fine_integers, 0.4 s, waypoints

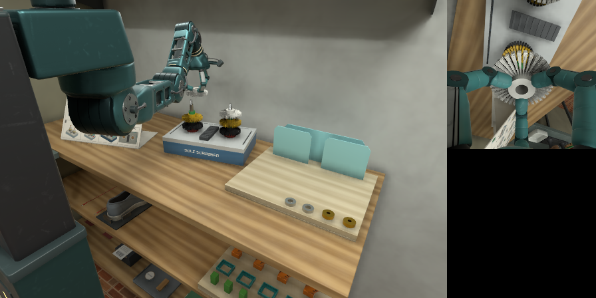R 652 248 1059, -3 5 -100, -100 -3 3, 30, tips 0 -23 135, 20 12 135, -21 12 135. Base. Camera -215 -488 1366, 73 51 -45, 57 -82 0
65196,24819,105932,-22382,21810,892,3009,0,-2299,13486,2005,1158,13542,-2069,1195,13531,0,0,0

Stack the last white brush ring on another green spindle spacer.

64348,27731,104691,-22845,21511,-30,1547,0,-1699,13179,1103,556,12942,-1070,595,12928,22,0,1
